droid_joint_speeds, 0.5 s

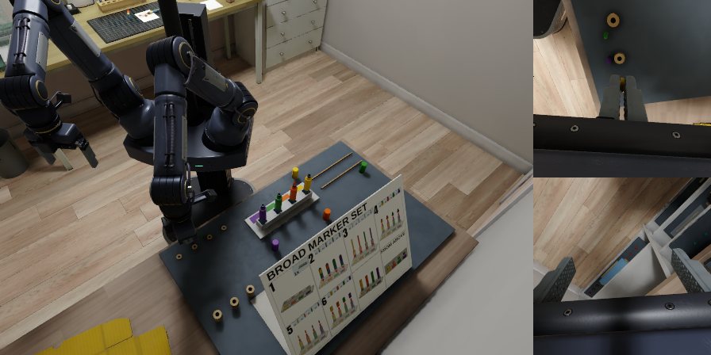R joints -29 8 -16 101 -18 77 18, 390 -201 1077, 0 0 -100, 0 100 0, 110. L joints -48 53 -56 87 25 61 -68, 515 124 935, 1 0 -100, 87 50 1, 5. Torso joints 497. Base. Camera 905 366 1726, -62 -4 -78, -9 100 2

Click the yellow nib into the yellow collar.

[0.00, 0.00, 0.00, 0.00, 0.00, 0.00, 0.00, 0.00, -0.13, -0.51, -0.32, 0.39, -0.31, 0.02, -0.26, 1.00, 0.000, 0.000, 0.000, 0.000]
